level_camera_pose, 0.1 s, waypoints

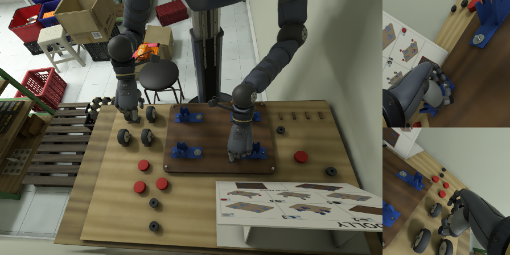R -240 554 391, 0 100 -1, -5 -1 -100, 22, tips 16 21 106, 17 73 108, 6 43 74, -10 40 66, -21 39 60. L 98 666 272, 19 98 -7, 34 0 94, 13, tips 18 -27 107, 18 -65 108, 6 -45 64, -10 -42 58, -21 -41 52. Camera 1548, -9 86 50, 99 11 0
R440639348500600499495499400022t500500500i500500500m500500500r500500500l500500500 L524666318519598493534500594013t500500500i500500500m500500500r500500500l500500500

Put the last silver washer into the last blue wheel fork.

R440639348500600499496499400022 L525664318519598493534500594020t499506500i499493500m500500503r500500501l500500501
